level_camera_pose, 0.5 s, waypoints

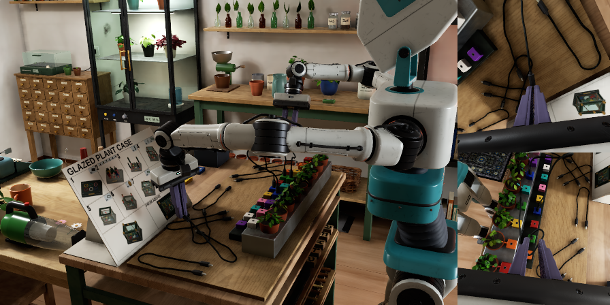R 196 542 1664, -17 88 -44, -93 0 36, 20. L -154 623 1258, 5 97 22, -79 17 -59, 4. Base. Camera 721, -1 33 94, 100 3 0
R549635666483588456407500536020 L461656564505597522421517441004 B500500500

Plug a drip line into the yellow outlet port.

R542609658483588456407500536099 L464632566498595530401502485000
